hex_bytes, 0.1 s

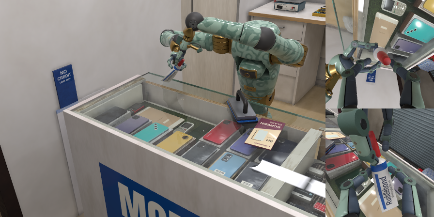R 31 517 1281, -9 30 -95, -93 -36 -3, 24, tips 0 -17 96, 0 18 98. L 39 486 1270, -35 92 16, -41 0 -91, 29, tips 0 21 97, 0 -19 97. Camera 652, -2 48 88, 100 4 0

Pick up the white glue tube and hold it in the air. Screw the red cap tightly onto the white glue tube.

800800800800800800E438008008008008008008028027FB8037E77FFADF8007F280480081B801
